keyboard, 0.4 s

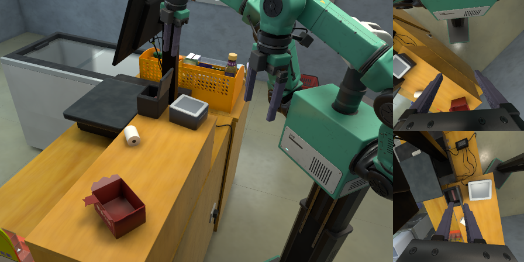R -55 389 945, -9 99 11, 76 14 -63, 24. L 174 377 623, 0 100 0, 45 0 -89, 80. Camera 628, 4 60 80, 100 -7 0

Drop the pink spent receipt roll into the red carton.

R> a27 f30 w4 i6 q15 j1
